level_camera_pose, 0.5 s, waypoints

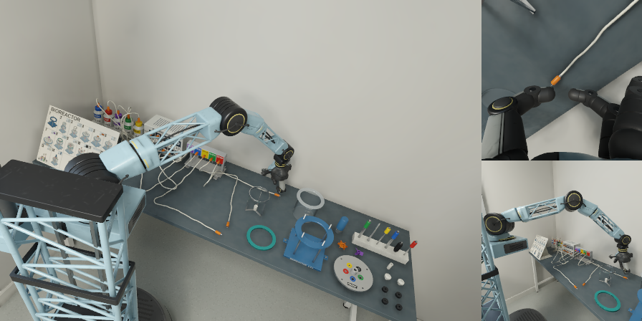R 402 1148 1250, 14 98 12, -33 -7 94, 21, tips 0 -23 158, 30 123 158, 0 21 160, -30 125 157. Base. Camera 2015, 11 62 78, 98 -17 0
R600787562514598512467493594021t500500500i500500500m500500500r500500500 B500500500

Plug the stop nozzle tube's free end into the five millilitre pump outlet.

R601800563513598512469493595021i500503497
